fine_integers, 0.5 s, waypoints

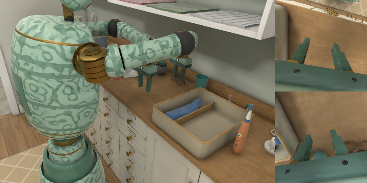R 588 -156 112, -1 1 -100, 3 100 1, 41. L 366 -148 115, 0 -1 -100, -1 100 -1, 49. Base. Camera -200 -855 600, 52 70 -49, 81 -58 3
58759,-15639,11185,-416,-31312,-109,4147,36637,-14804,11493,210,-31371,85,4946,0,0,0

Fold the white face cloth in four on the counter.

57486,-15736,11757,-3144,-30816,-411,4147,37369,-9195,13363,78,-31374,104,6446,0,0,0
